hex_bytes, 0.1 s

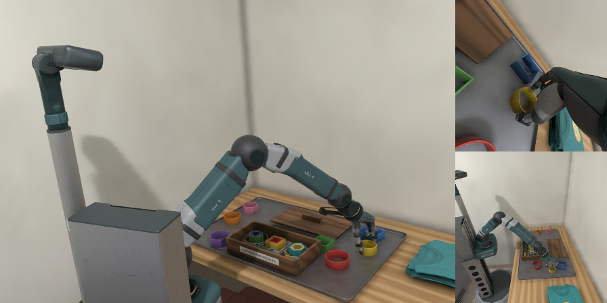R 404 746 1280, 13 98 -15, 77 -1 64, 39, tips 15 10 124, 15 84 125, 6 44 74. Camera 780, -2 29 96, 100 8 0

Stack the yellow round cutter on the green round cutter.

8008008008008008009F6800800800800800800800800800
